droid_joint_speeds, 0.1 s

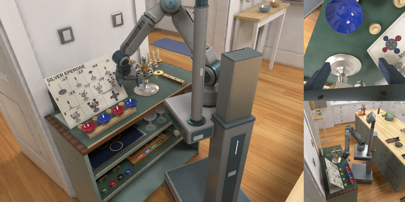R joints -29 32 44 115 -56 60 134, 333 363 160, 36 -19 -91, 46 89 0, 94. Torso joints 548. Base. Camera -857 610 839, 79 -25 -55, -34 -94 -7

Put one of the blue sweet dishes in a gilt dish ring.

[-0.38, 0.18, -0.03, 0.19, -0.29, -0.11, 0.43, 0.15, 0.002, 0.000, 0.000, 0.00]
